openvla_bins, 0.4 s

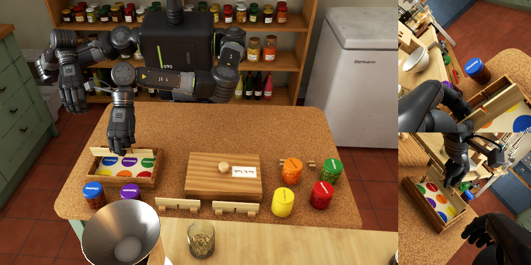R -390 -94 1030, 7 83 55, 27 51 -81, 60, tips 14 9 124, 21 84 125, 4 84 125, -13 85 122, -28 87 109. L -233 50 920, 4 75 66, 9 -66 74, 0, tips 16 -43 122, 24 -56 125, 7 -56 124, -10 -43 56, -22 -42 51. Base. Camera 1590, -3 -75 -66

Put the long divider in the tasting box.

128 128 128 128 128 128 160 128 128 128 128 128 128 128 128 128 128 128 128 128 128 128 128 129 128 128 128 128 0 128 128 128 128 128 128 128 128 128 128 128 128 128 128 128 128 128 128
